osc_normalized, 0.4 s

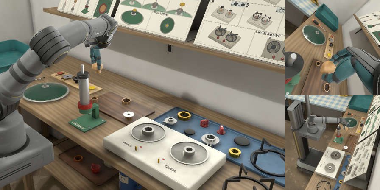R 498 59 1057, 1 0 -100, 35 94 0, 37, tips 13 12 104, 17 61 105, 3 62 105. Base. Camera -252 -895 1499, 66 61 -43, 69 -73 2

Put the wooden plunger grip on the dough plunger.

[-0.360, -0.088, 0.370, 0.005, -0.009, -0.239, 0.45, 0.000, 0.000, 0.000, 0.000, 0.000, 0.000, 0.000, 0.000, 0.000, 0.000, 0.000, 0.000]
